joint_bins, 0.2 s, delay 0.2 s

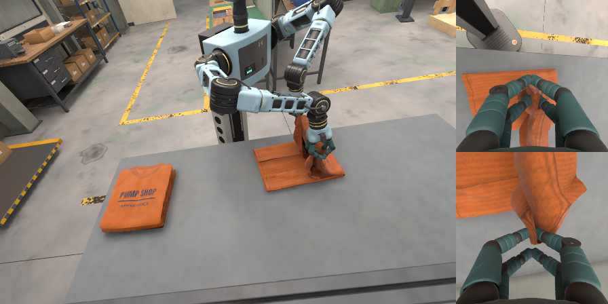R joints 100 35 -112 92 86 -65 11, 557 -147 993, 24 2 -97, 65 74 17, 0, tips 18 -9 128, 19 7 128, -19 5 128, -19 -5 127. L joints 121 2 -122 107 -63 69 139, 347 18 1009, -3 24 -97, 63 76 17, 0, tips 19 3 131, 19 -6 133, -19 -5 131, -19 12 132. Torso joints 771. Base. Camera 757 -748 1635, -55 43 -71, 71 69 -13

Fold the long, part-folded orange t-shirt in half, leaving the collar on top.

127 134 126 134 124 130 130 0 128 128 128 128 128 128 128 128 128 128 128 128 125 120 128 126 127 125 134 0 128 128 128 128 128 128 128 128 128 128 128 128 128 128 128 128
